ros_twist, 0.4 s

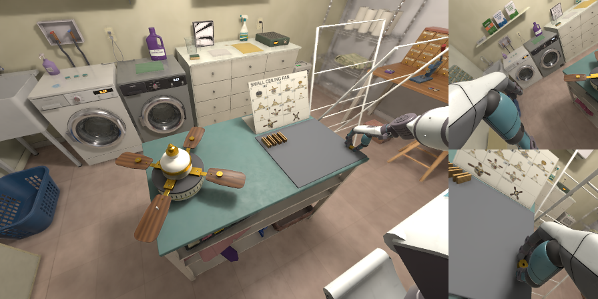R 449 -945 29, 1 0 -100, 99 -17 1, 16, tips 21 38 153, 34 74 155, 9 76 155. L 454 477 558, 0 0 -100, -100 0 0, 119, tips 21 14 152, 30 -130 154, 6 -130 154. Base. Head -25 46. Camera 153 -34 682, 63 -29 -72, -42 -91 0

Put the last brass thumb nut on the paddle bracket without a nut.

right_twist: {linear: {x: -0.001, y: 0.000, z: 0.036}, angular: {x: 0.00, y: 0.00, z: 0.00}}
right_gripper: {position: 0.001}
right_thumb: {thumb_x: 0.000, thumb_y: 0.000, thumb_z: 0.000}
right_index: {index_x: -0.001, index_y: -0.003, index_z: 0.000}
right_middle: {middle_x: 0.000, middle_y: 0.000, middle_z: 0.000}
left_twist: {linear: {x: 0.000, y: 0.000, z: 0.000}, angular: {x: 0.00, y: 0.00, z: 0.00}}
left_gripper: {position: 0.119}
left_thumb: {thumb_x: 0.000, thumb_y: 0.000, thumb_z: 0.000}
left_index: {index_x: 0.000, index_y: 0.000, index_z: 0.000}
left_middle: {middle_x: 0.000, middle_y: 0.000, middle_z: 0.000}
cmd_vel: {linear: {x: 0.000, y: 0.000}, angular: {z: 0.000}}
head: {pan: 0.00, tilt: 0.00}
